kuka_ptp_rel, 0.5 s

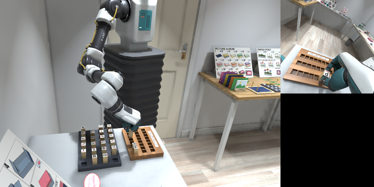R joints 15 31 87 68 -87 -53, 441 -309 84, -12 13 -98, 54 84 4, 5, tips 15 34 124, 16 62 125, 7 45 63, -10 42 56, -22 42 51. Torso joints 460. Base. Camera 1031 -716 578, -73 55 -41, 57 82 7

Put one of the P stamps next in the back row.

PTP_REL {A1 7.96, A2 -5.10, A3 -13.29, A4 -4.21, A5 -6.25, A6 -14.31}
GRIP(0.0)
SET_thumb({thumb_x 1.1, thumb_y -0.6, thumb_z 0.3})
